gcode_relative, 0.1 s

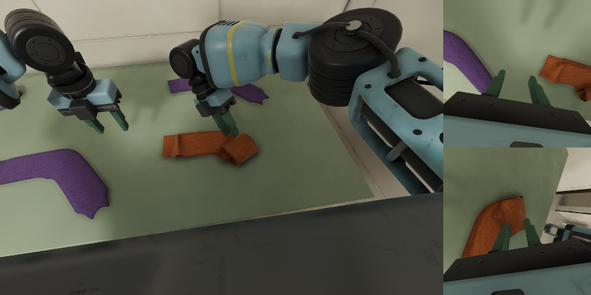R 491 -77 871, -47 -41 -78, -60 -50 62, 30. L 508 223 923, 0 -1 -100, 1 -100 1, 50. Base. Head -8 58. Camera 187 -9 1282, 52 -7 -85, -14 -99 0

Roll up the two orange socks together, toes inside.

T1 G91 G1 X-3.6 Y-3.3 Z3.1 A2.4 B-2.8 C0.4 S32.6
